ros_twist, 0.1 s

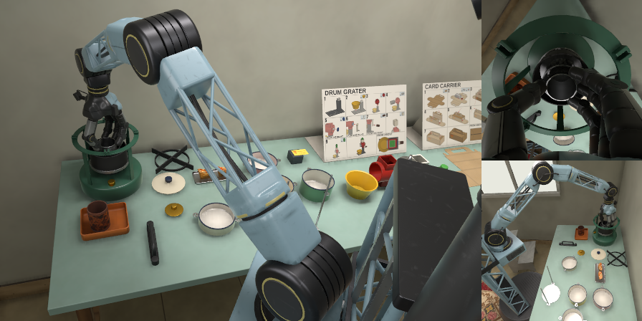R 790 -401 963, 0 -2 -100, -16 -99 2, 53, tips 0 -39 176, 30 21 178, 0 37 178, -30 23 178. Base. Camera 100 451 1695, 20 -77 -60, -94 -32 10

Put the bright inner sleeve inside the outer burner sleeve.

twist: {linear: {x: 0.000, y: 0.000, z: 0.000}, angular: {x: 0.00, y: 0.00, z: 0.00}}
gripper: {position: 0.055}
thumb: {thumb_x: 0.000, thumb_y: 0.000, thumb_z: 0.000}
index: {index_x: 0.000, index_y: 0.000, index_z: 0.000}
middle: {middle_x: 0.000, middle_y: 0.000, middle_z: 0.000}
ring: {ring_x: 0.000, ring_y: 0.000, ring_z: 0.000}
cmd_vel: {linear: {x: 0.000, y: 0.000}, angular: {z: 0.00}}
